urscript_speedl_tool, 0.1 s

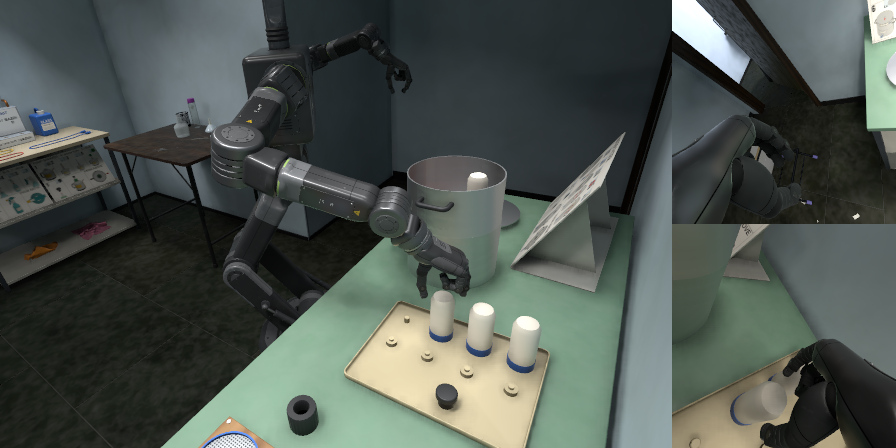R 174 521 640, 0 100 0, 100 0 -3, 41, tips 15 8 124, 15 85 126, 7 43 74, -10 40 66, -21 39 60. L 215 301 1594, 0 100 0, -100 0 -2, 26, tips 15 -26 124, 24 -67 125, 6 -67 125, -10 -41 66, -21 -39 60. Base. Camera 641, -4 48 88, 100 8 0

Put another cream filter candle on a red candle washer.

speedl(in_tool([0.001, 0.000, 0.063, -0.04, 0.01, 0.00]), a=5) # right
rq_move(146) # right
set_thumb([0.000, 0.000, 0.000]) # right
set_index([0.000, 0.000, 0.000]) # right
set_middle([0.000, 0.000, 0.000]) # right
set_ring([0.000, 0.000, 0.000]) # right
set_little([0.000, 0.000, 0.000]) # right
speedl(in_tool([0.000, 0.000, 0.000, 0.00, 0.00, 0.00]), a=5) # left
rq_move(187) # left
set_thumb([0.000, 0.000, 0.000]) # left
set_index([0.000, 0.000, 0.000]) # left
set_middle([0.000, 0.000, 0.000]) # left
set_ring([0.000, 0.000, 0.000]) # left
set_little([0.000, 0.000, 0.000]) # left
set_base([0.000, 0.000, 0.00])
